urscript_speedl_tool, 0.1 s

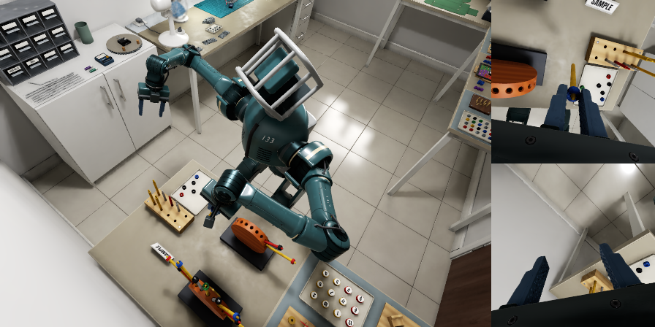R -336 796 809, -27 94 -21, 90 32 28, 67. L -46 762 369, -23 96 15, -78 -27 57, 17. Base. Camera 1036, 5 81 58, 100 -7 0

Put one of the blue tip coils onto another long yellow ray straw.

speedl(in_tool([0.000, 0.000, 0.000, 0.00, 0.00, 0.00]), a=5) # right
rq_move(99) # right
speedl(in_tool([-0.056, -0.175, -0.129, -0.27, 0.01, 0.00]), a=5) # left
rq_move(230) # left
set_base([0.000, 0.000, 0.00])
